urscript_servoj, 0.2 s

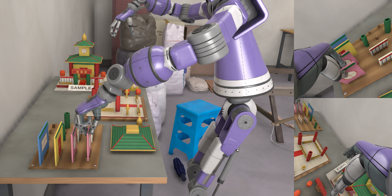R joints 69 67 -43 95 90 -71 -19, 495 -319 1108, 0 0 -100, 77 64 1, 96, tips 15 -12 123, 21 106 124, 4 106 125, -13 107 122. L joints 65 71 -80 90 46 -35 52, 485 418 886, 0 0 -100, -99 -17 0, 0, tips 15 -38 124, 23 -53 126, 6 -53 125, -10 -41 62. Torso joints 515. Base. Camera 224 1347 1346, 7 -94 -33, -99 -9 5
servoj([1.2101, 1.1696, -0.7521, 1.6581, 1.5766, -1.2317, -0.3333]) # right
rq_move(0) # right
set_thumb([0.015, -0.012, 0.123]) # right
set_index([0.021, 0.106, 0.124]) # right
set_middle([0.004, 0.106, 0.125]) # right
set_ring([-0.013, 0.107, 0.122]) # right
servoj([1.1316, 1.2380, -1.3910, 1.5626, 0.8015, -0.6141, 0.8997]) # left
rq_move(254) # left
set_thumb([0.015, -0.038, 0.124]) # left
set_index([0.023, -0.053, 0.126]) # left
set_middle([0.006, -0.053, 0.125]) # left
set_ring([-0.010, -0.041, 0.062]) # left
set_torso([0.515])
set_base([0.000, 0.000, 0.0000])

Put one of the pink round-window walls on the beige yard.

servoj([1.2125, 1.1718, -0.7501, 1.6605, 1.5781, -1.2331, -0.3323]) # right
servoj([1.2202, 1.2860, -1.4053, 1.6566, 0.8690, -0.6814, 0.8431]) # left
rq_move(255) # left
set_thumb([0.016, -0.051, 0.119]) # left
set_index([0.022, -0.045, 0.123]) # left
set_middle([0.005, -0.047, 0.122]) # left
set_ring([-0.010, -0.041, 0.059]) # left
set_base([0.000, 0.000, 0.0001])
